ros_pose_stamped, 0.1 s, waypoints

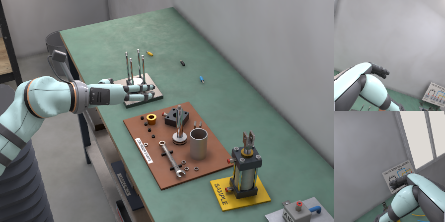R 350 -418 490, 72 57 -39, 63 -77 4, 81, tips 13 -10 103, 18 89 104, 3 90 105. L 420 228 545, 22 -93 -30, -97 -25 4, 81, tips 13 10 103, 18 -89 104, 3 -89 105. Base. Camera 71 -1189 1066, 33 71 -62, 89 -45 -3
right_pose: {position: {x: 0.3500, y: -0.4182, z: 0.4902}, orientation: {x: -0.781, y: -0.290, z: -0.526, w: 0.170}}
right_gripper: {position: 0.0806}
right_thumb: {thumb_x: 0.0126, thumb_y: -0.0103, thumb_z: 0.1033}
right_index: {index_x: 0.0178, index_y: 0.0890, index_z: 0.1043}
right_middle: {middle_x: 0.0034, middle_y: 0.0896, middle_z: 0.1053}
left_pose: {position: {x: 0.4197, y: 0.2281, z: 0.5448}, orientation: {x: 0.642, y: -0.486, z: 0.459, w: 0.376}}
left_gripper: {position: 0.0806}
left_thumb: {thumb_x: 0.0127, thumb_y: 0.0103, thumb_z: 0.1033}
left_index: {index_x: 0.0178, index_y: -0.0890, index_z: 0.1043}
left_middle: {middle_x: 0.0034, middle_y: -0.0895, middle_z: 0.1053}
base: {forward: 0.0000, left: 0.0000, turn_left: 0.000}

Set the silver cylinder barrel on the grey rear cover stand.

right_pose: {position: {x: 0.3455, y: -0.4137, z: 0.4942}, orientation: {x: -0.781, y: -0.290, z: -0.527, w: 0.169}}
left_pose: {position: {x: 0.4152, y: 0.2325, z: 0.5468}, orientation: {x: 0.642, y: -0.486, z: 0.459, w: 0.375}}
base: {forward: 0.0095, left: -0.0157, turn_left: -0.015}
